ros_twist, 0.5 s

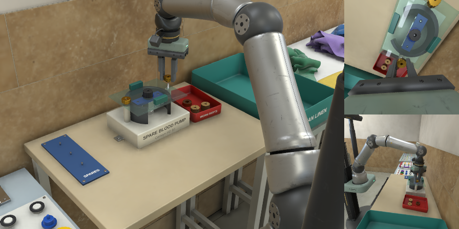R 635 -181 146, -1 0 -100, 86 52 -1, 24. Camera -239 576 710, 64 -57 -52, -66 -75 1

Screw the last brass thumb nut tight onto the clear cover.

twist: {linear: {x: 0.000, y: -0.001, z: -0.026}, angular: {x: 0.00, y: 0.00, z: 0.00}}
gripper: {position: 0.000}
